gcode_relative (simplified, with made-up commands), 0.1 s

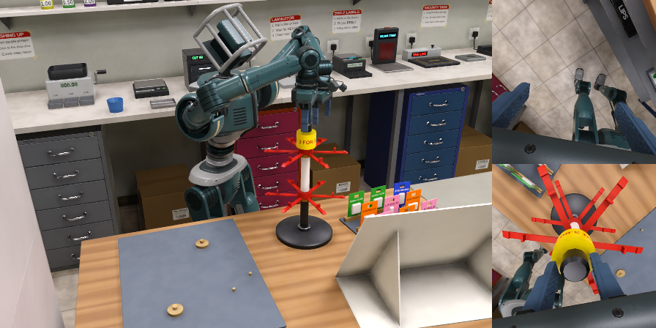R 487 -233 397, -1 0 -100, 26 -97 0, 42. L 328 257 244, 0 0 -100, 0 -100 0, 110. Base. Camera 1074 -1482 907, -49 76 -42, 85 53 -3

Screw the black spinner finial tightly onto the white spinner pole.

G4 P0
